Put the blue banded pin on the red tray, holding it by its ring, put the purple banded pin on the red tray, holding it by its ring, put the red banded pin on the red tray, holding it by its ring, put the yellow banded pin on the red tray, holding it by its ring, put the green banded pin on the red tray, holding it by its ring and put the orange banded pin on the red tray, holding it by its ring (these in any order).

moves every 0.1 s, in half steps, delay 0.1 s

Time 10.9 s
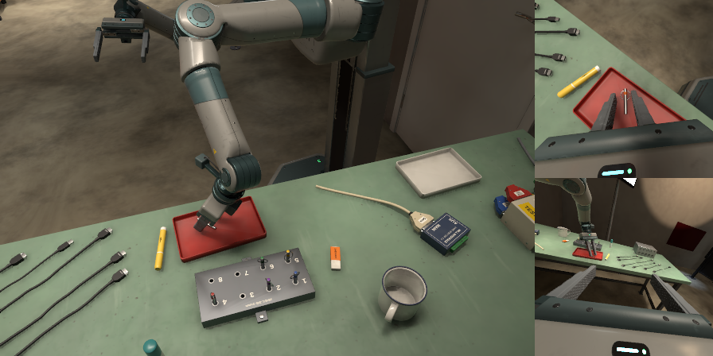C545 R377633523511522403402487486128e427666627 L447691407453586521542500591035e457584459

L505458490501494502500
L509446479500488504504
L515440460500480511500
L521440443499472515500
L526444428501466519500
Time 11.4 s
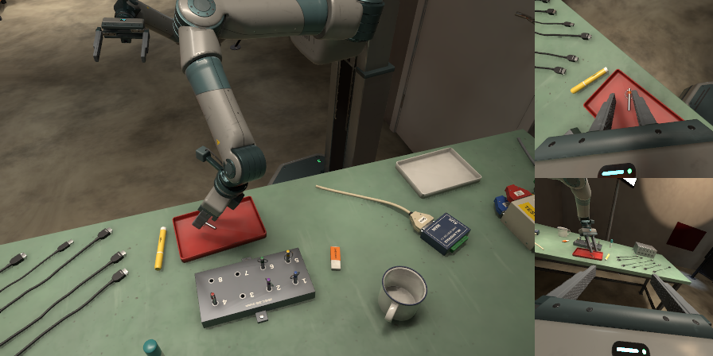C545 R377633523511522403402487486128e427666627 L449681402448584516533502594039e459578457

L528448421500462522500e540462442
L530454416500460523500e543468439
L531460413500460523500
L534468410500460523500
L535476406500460523500
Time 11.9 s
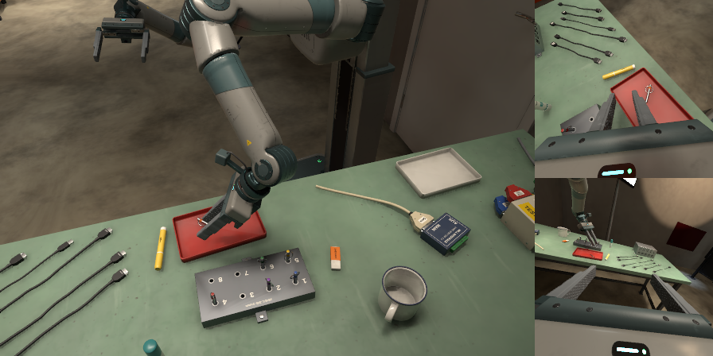C545 R377633523511522403402487486128e427666627 L454672385433575501506505600039e467571445

L536482403500458522500
L537486400500458522500e547504437
L537486400500458522500e549502438
L537488400498460524500
L537488405498460522500
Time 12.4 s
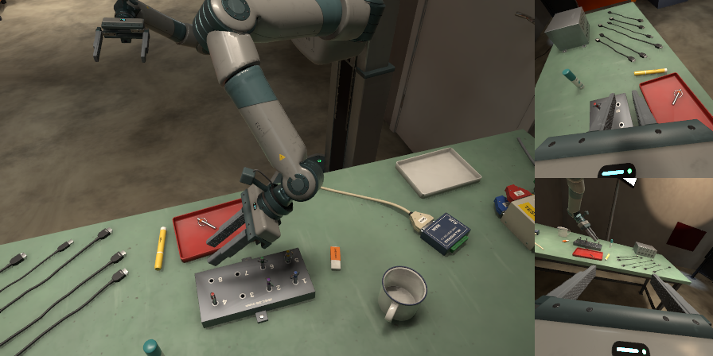C545 R377633523511522403402487486128e428666627 L461669365425564480477503597039e477571432

L535490412499464520500
L529490431499470515500
L522492451500478511500
L513494473
hold
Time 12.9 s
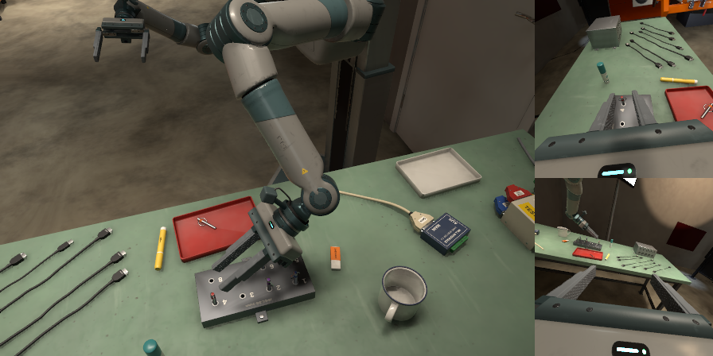C545 R377633523511522403402487486128e428666627 L467668351424556466459500591039e483573426

L503496497
hold
L501496502
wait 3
L500496504
hold
hold
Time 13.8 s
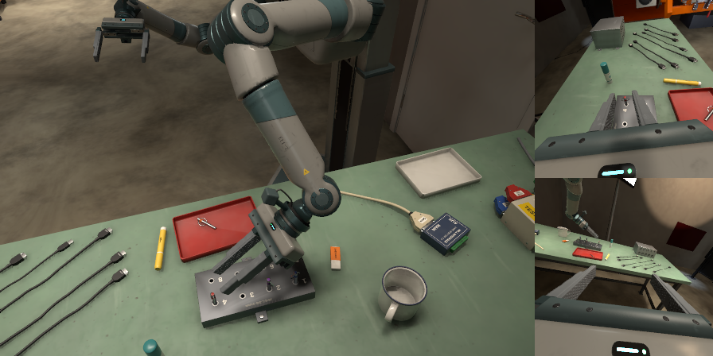C545 R377633523511522403402487486128e428666627 L467668351424555465458500591039e483573426

hold
hold
L496508500e502508495
L490518495
L480536493
L472548489499500503500
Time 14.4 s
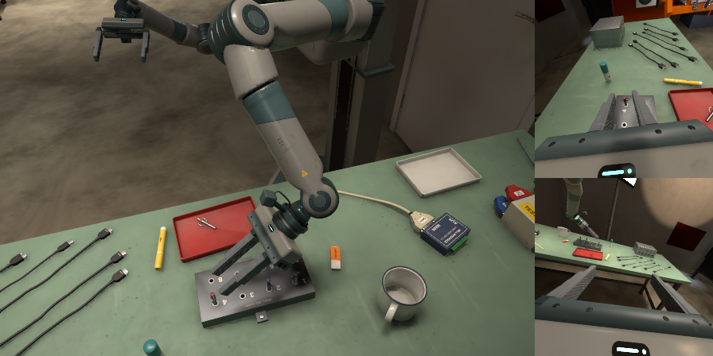C545 R377633523511522403402487486128e428666627 L465671350424555465458500591039e483574425

L470554488
L472552489
L479538491500498500500
L485524495
L493512498
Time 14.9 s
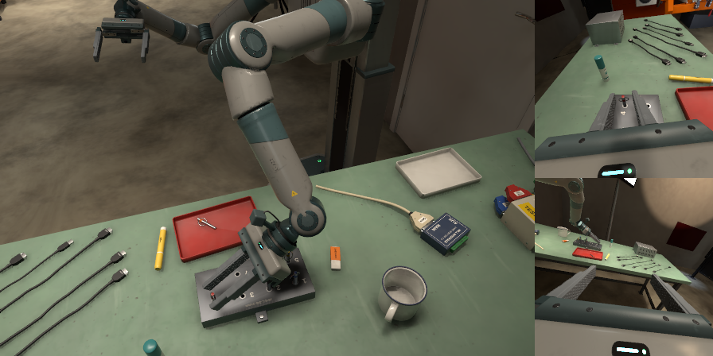C545 R377633523511522403402487486128e428666627 L460680347424555465458500591039e482583424

hold
hold
L501498502500500500475
hold
hold
